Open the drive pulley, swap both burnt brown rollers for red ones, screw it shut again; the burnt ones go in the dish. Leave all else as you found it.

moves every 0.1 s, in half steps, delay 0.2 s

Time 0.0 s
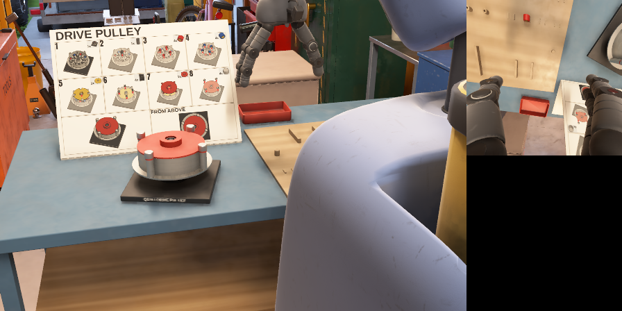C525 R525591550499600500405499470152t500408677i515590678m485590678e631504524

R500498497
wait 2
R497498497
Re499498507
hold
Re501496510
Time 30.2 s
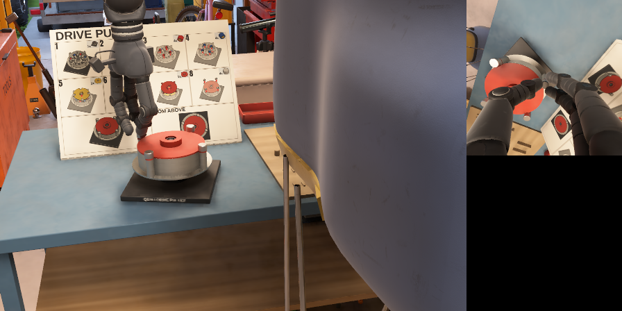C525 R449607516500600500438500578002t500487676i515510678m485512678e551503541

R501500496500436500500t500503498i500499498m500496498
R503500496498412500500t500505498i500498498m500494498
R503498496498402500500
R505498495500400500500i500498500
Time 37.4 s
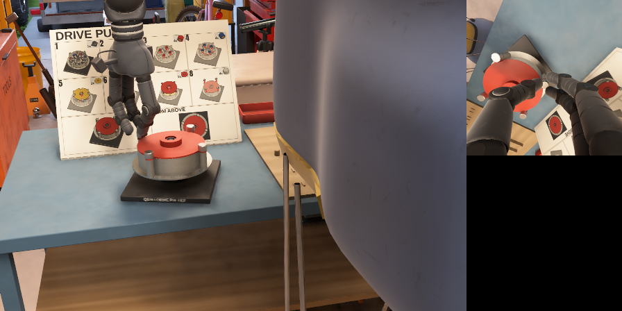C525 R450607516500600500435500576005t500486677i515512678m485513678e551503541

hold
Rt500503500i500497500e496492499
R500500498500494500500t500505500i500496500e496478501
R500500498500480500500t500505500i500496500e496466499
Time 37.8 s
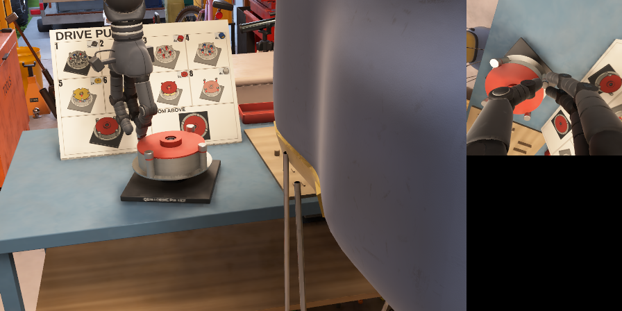C525 R449607516500600500438500579005t500486677i515512678m485513678e551504541

R501498496500464500500t500502499i500499500m500498500e496486499
R500500498500438500500t500504498i500498499m500495498
R503504495500414500500t500505497i500497498m500494498
R505498497500400500500t500503499i500497499
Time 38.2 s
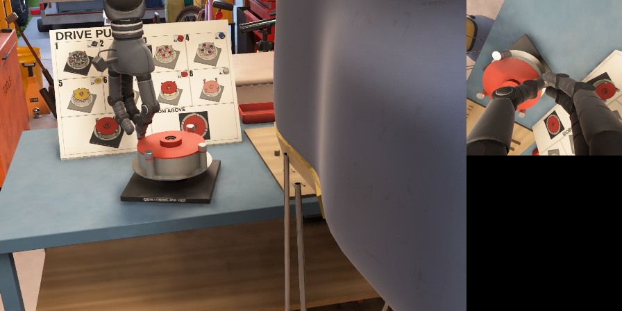C525 R450607515500600500424500565000t500491676i515509678m485512678e550498541

R505500497498398500500t500503499
R505500497498398500500t500504499e498464500
R504500499498396500500i500497499m500495498
R504500499500396500500t500505499m500494498
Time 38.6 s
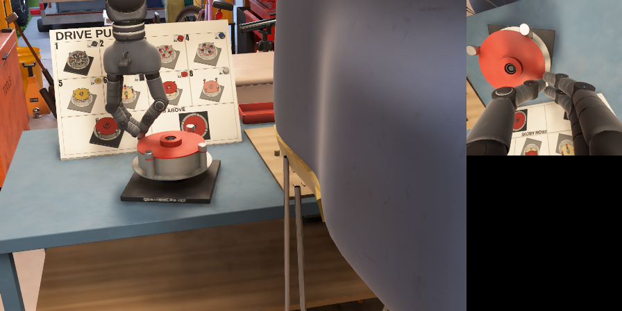C525 R451607515500600500400500500000t500492675i515507677m485511678e550494541

R502500498500398500500t500505498i500496499m500493498e493464494
R502502500500398500500t500506497i500496498
R502502500498398500500i500496498m500492497e488458489
R502502500498398500500t500508497i500496498m500492497
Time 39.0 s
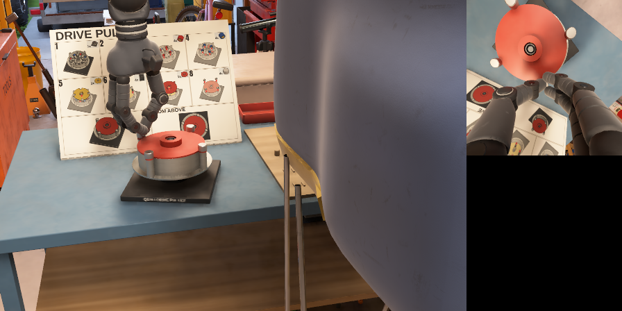C525 R452606516500600501427501431000t500493675i515506677m485511678e549485540

R500502500498398500500i500496498m500491496
R500502500500398500500t500509496i500495498e485460485
R498502500500398500500t500510496m500490496
R498502500498396500500t500510495i500494497
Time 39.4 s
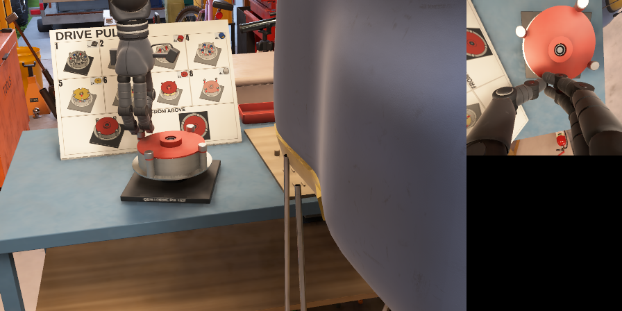C525 R452606517500600500493500400000t500493675i515505676m485511678e547475538

R498502500498394500500t500511495i500494497m500489495e478456477
R496502499498394500500
R496502497500394500500
R496502497500392500500
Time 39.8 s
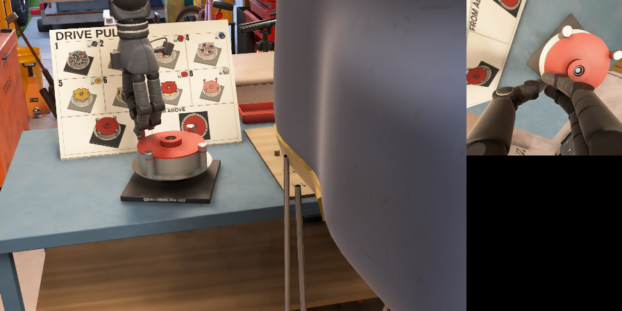C525 R452606518500600500564500423000t500493675i515504676m485511678e544465534

R497502495500390498500e468458465
R495500495500390498500
R495500495498390500500e466458458
R497500493498388500500
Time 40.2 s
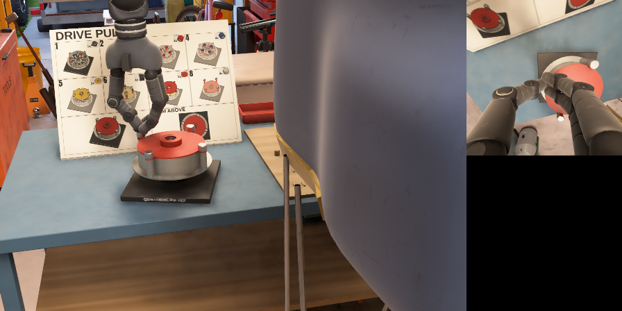C525 R450606518500600501600500492000t500493675i515504676m485511678e538455527

R497500493500388500500
R499500494500388500500
R499500494500390500500
R499500494500394500500e462470447
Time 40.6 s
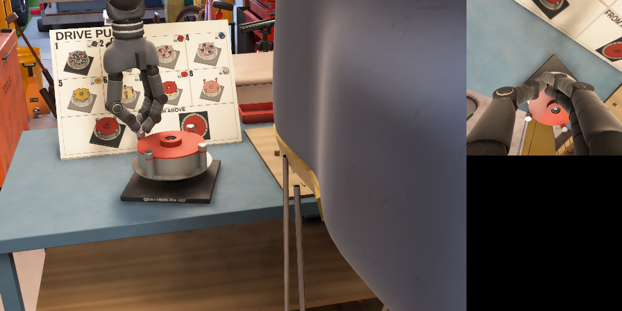C525 R449606517500600500574500567000t500493675i515504676m485512678e532445518

R501500494500398498500e465476452
R501500494500400498500e481490474
R501500494498402500500e493502494
R503500496498424500500e498506502
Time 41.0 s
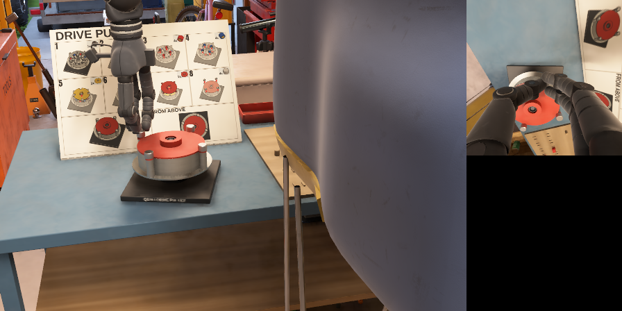C525 R449607516500600501506499600000t500493675i515504676m485512678e524438507

R502500498500462500500
hold
hold
Re505512513
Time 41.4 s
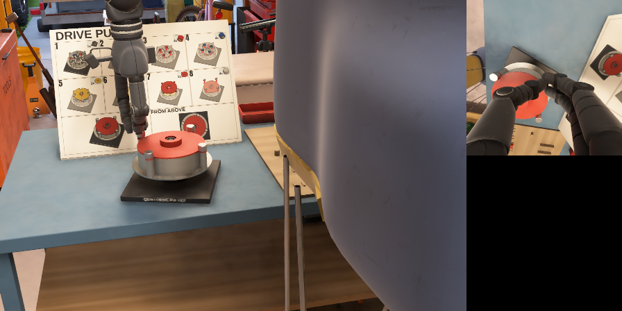C525 R449607515500600500463500593000t500493675i515504676m485511678e524437506

R500498500500508500500t500506497i500498499m500491497e513520525
R500498500500528500500t500499500i500504501m500497499e529536549
R500498500502550500500t500493502i500508502m500501500e540552565
R502498502502578500500t500493502m500502500
